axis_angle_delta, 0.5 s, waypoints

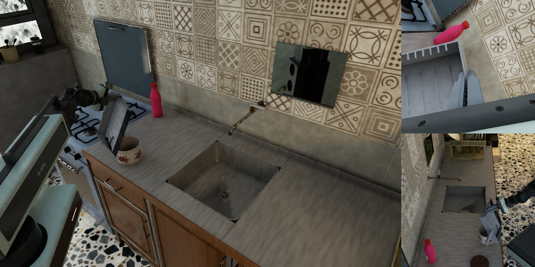R 201 782 1226, 53 75 -40, 45 16 88, 3. Camera 486 -444 1816, 7 82 -57, 99 -11 -4

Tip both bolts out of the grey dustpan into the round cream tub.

position: 1.4 0.5 7.6; rotation: 0.36 -0.93 -0.02 20.2; gripper: 0.0
